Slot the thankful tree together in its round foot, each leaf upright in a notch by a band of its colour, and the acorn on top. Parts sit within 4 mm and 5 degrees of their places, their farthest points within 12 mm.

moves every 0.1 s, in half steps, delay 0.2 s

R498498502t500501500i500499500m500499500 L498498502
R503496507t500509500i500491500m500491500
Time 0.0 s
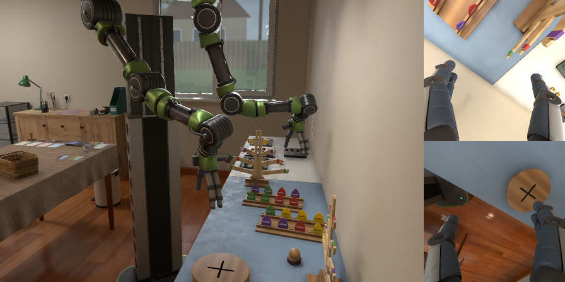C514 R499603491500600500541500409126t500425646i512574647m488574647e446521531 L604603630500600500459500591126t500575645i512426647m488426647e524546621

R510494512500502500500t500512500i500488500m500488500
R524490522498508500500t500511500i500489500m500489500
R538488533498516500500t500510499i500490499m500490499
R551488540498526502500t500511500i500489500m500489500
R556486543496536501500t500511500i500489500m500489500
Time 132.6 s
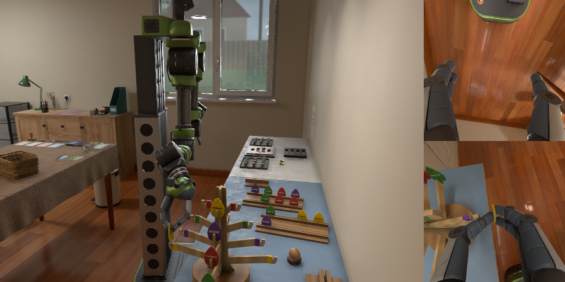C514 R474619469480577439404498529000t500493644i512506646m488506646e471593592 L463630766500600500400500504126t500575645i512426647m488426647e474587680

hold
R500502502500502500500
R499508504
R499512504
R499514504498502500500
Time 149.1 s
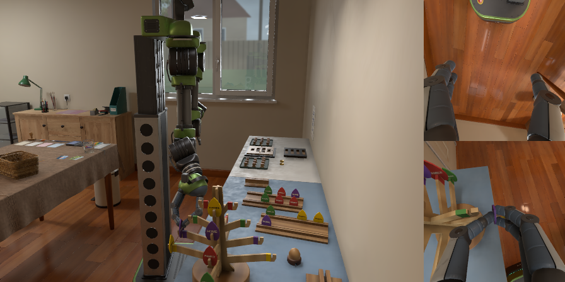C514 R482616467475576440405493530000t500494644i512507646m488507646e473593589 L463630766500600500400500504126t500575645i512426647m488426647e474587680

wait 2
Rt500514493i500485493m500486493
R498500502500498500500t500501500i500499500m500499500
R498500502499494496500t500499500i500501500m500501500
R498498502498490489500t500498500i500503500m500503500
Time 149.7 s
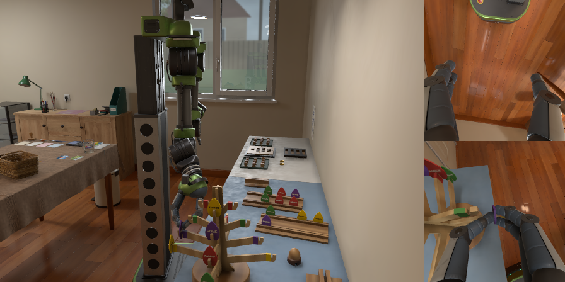C514 R482616467475576440405493530000t500493644i512507646m488507646e473593590 L463630766500600500400500504126t500575645i512426647m488426647e474587680

R498494508t500497499i500503499m500503499
R502484519498494491500t500501499i500499499m500499499
R506470538t500495500i500503500m500504500
R512456558t500495501i500504501m500504501
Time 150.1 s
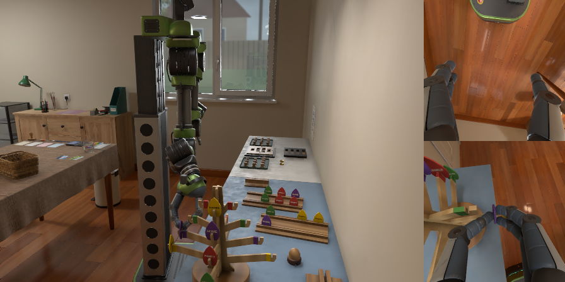C514 R482616468481577439404496526003t500490644i512510646m488510646e472593591 L463630766500600500400500504126t500575645i512426647m488426647e474587680

R523444581498494500500t500494501
R536438598500486500500m500503501
R551444603500474502500
R561452604500464500500i500501500
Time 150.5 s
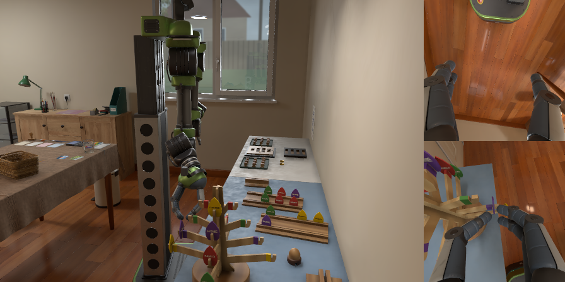C514 R484610477483577438403498524011t500485645i512514646m488513646e472594599 L463630766500600500400500504126t500575645i512426647m488426647e474587680

R572462602498456500500
R580470600498450500500
R589478600498448500500
R593484596498448500500
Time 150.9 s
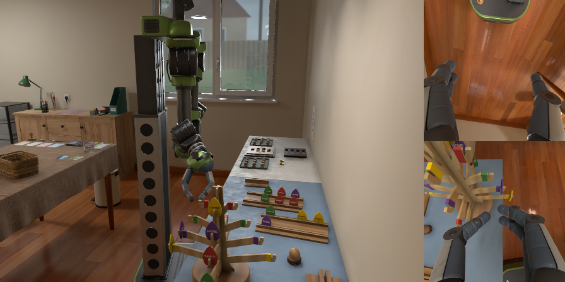C514 R494603492494576435400498506013t500484645i512514646m488515647e471594610 L463630766500600500400500504126t500575645i512426647m488426647e474587680

R596492595500446500500
R598498593500446500500
R599504591500446500500
R599508590498446500500
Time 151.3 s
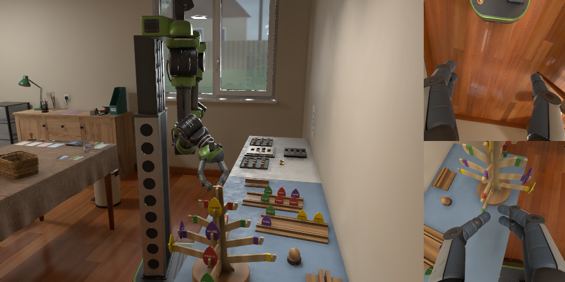C514 R510600509514576436403497475013t500484645i512515646m488515647e469593617 L463630766500600500400500504126t500575645i512426647m488426647e474587680

R599512590498446500500
R599516588498446500500
R599524588500446500500
R600530586500446498500
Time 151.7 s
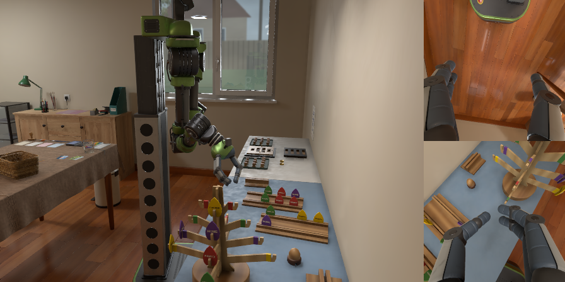C514 R524601521529575441412496452013t500484645i512515646m488515647e466592621 L463630766500600500400500504126t500575645i512426647m488426647e474587680

R598538583500446498500
R596544583500448498500
R591554580500448500500
R587562577500448500500
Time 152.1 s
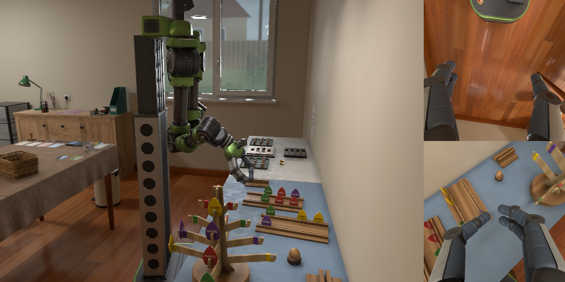C514 R542607537547575453432496427013t500484645i512515646m488515647e462592621 L463630766500600500400500504126t500575645i512426647m488426647e474587680

R577572568498450500500
R566580562498456500500
R549590548500466500500
R533592536500476500500
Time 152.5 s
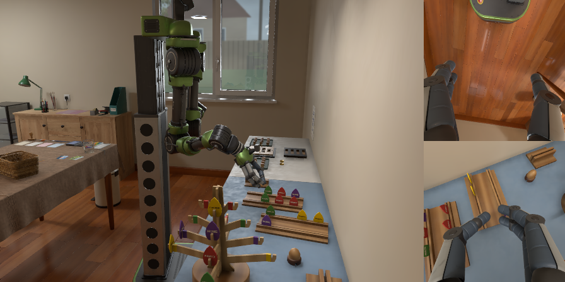C514 R553616547556575464451495413013t500484645i512515646m488515647e462593617 L463630766500600500400500504126t500575645i512426647m488426647e474587680

R518580522
R508564512500492498500
R501542504
R500526502
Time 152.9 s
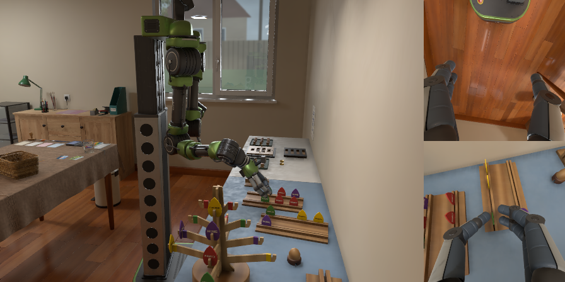C514 R559629553560574471462495408013t500484645i512515646m488515647e461593616 L463630766500600500400500504126t500575645i512426647m488426647e474587680

hold
R498506500
hold
hold
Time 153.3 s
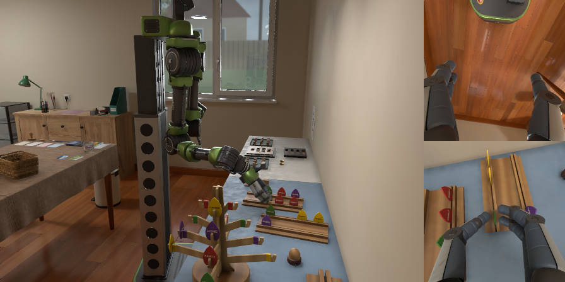C514 R559634553561574472463495407013t500484645i512515646m488515647e461593616 L463630766500600500400500504126t500575645i512426647m488426647e474587680

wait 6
R500510498
R500522498
R502538498
R500548498t500503500i500496500m500495500
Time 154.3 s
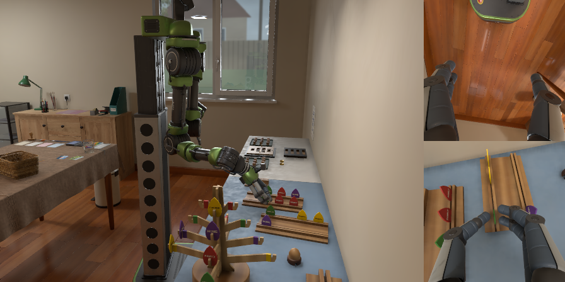C514 R559635553561574472463496407013t500484645i512515646m488515647e462593616 L463630766500600500400500504126t500575645i512426647m488426647e474587680

R500550500t500504500
R498544500i500496500m500494499
R498530500t500504500i500495500m500494499
Rt500504500m500495500
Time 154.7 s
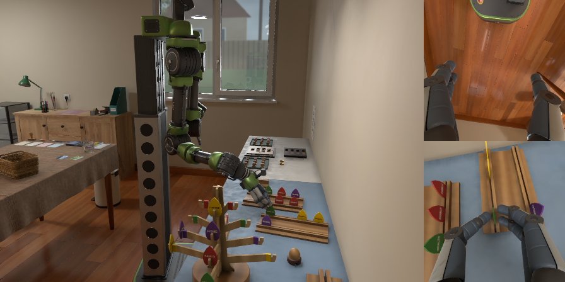C514 R560642552561574472463496407007t500487645i512512646m488511647e462593616 L463630766500600500400500504126t500575645i512426647m488426647e474587680

Rt500504500i500495500m500496500
R500498502t500499500i500495500m500501500
R500490502t500511495i500491496m500491496
R500476500t500523486i500483490m500481490
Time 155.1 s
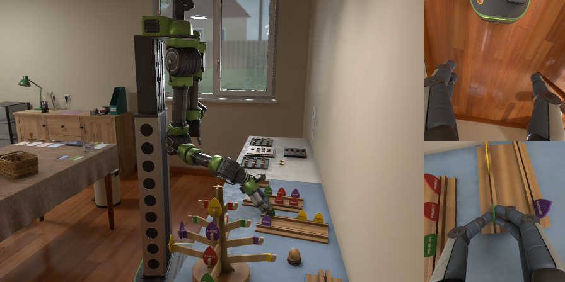C514 R559645552561574472463496407001t500490646i512508647m488507647e462593616 L463630766500600500400500504126t500575645i512426647m488426647e474587680

R498456498500502500500t500532478i500477485m500474484
R493434492500504500500t500530479i500477486m500475485
R482414478500512500500t500529481
R472398461502522500500t500528482
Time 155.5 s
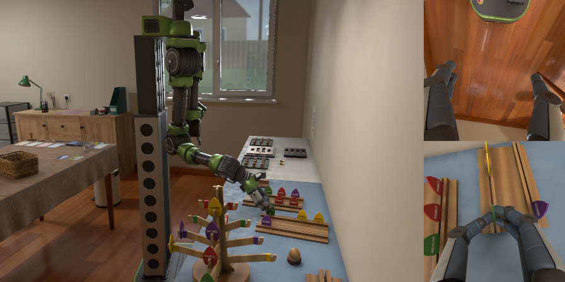C514 R559639552561574472463496407000t500493643i512506645m488506646e462593616 L463630766500600500400500504126t500575645i512426647m488426647e474587680

R457394443502534498500m500475485
R446398431502544498500
R434408420502550498500
R425418414502554498500
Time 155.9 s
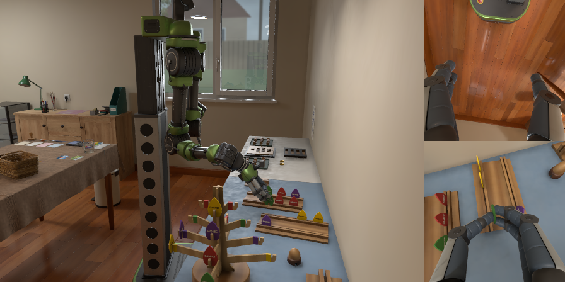C514 R554624545556574464450497414000t500493643i512506645m488506646e462593618 L463630766500600500400500504126t500575645i512426647m488426647e474587680

R416432408502556498500
R411444404500556498500
R405456403500556498500
R403464403500556498500
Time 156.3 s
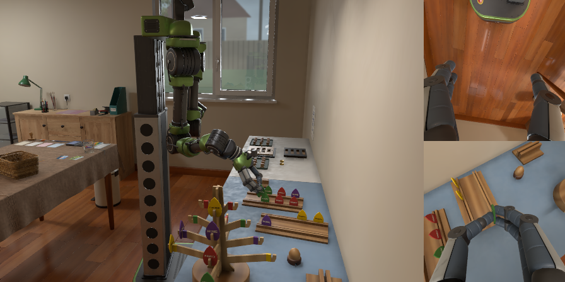C514 R544614532546575452430498429000t500493643i512506645m488506646e464593619 L463630766500600500400500504126t500575645i512426647m488426647e474587680

R399470402502556498500
R399474400502556498500
R399476400502556498500
R402476398502556500500
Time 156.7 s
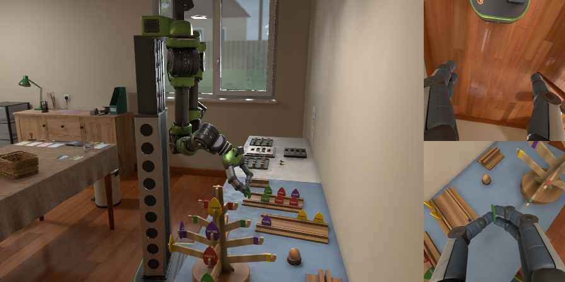C514 R529608517532575442412500452000t500493643i512506645m488506646e468593617 L463630766500600500400500504126t500575645i512426647m488426647e474587680

R404472397500556500500
R406468395500556500500
R408466396500556498500
R411464394502556498500
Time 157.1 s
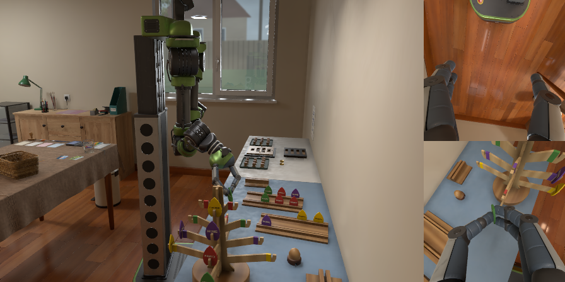C514 R512604498511576436401501484000t500493643i512506645m488506646e471594609 L463630766500600500400500504126t500575645i512426647m488426647e474587680

R413460393502556498500
R415458393502554498500
R420456398500546500500m500474484
R429460406500536500500
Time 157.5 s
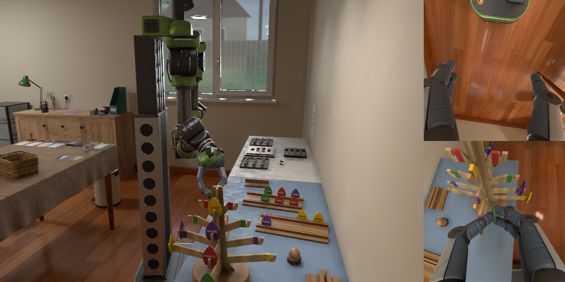C514 R498598482493577436401502513000t500493643i512506645m488506646e473594596 L463630766500600500400500504126t500575645i512426647m488426647e474587680

R444466422500522500500
R460478440500512500500
R482494463500506500500
R498510481
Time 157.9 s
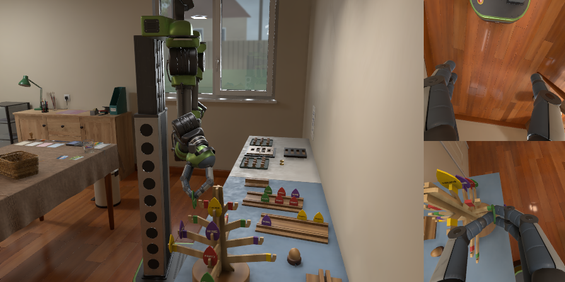C514 R488593468484577438404502528000t500493643i512506645m488506646e474591583 L463630766500600500400500504126t500575645i512426647m488426647e474587680

R506516493
R506514499t500527483i500476486
R502510502
hold
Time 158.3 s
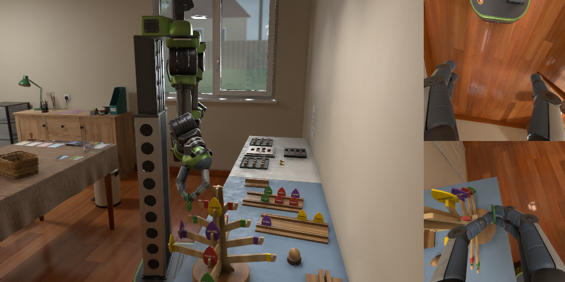C514 R488595465483577439404502530000t500493643i512506645m488506646e474591581 L463630766500600500400500504126t500575645i512426647m488426647e474587680

hold
hold
hold
hold
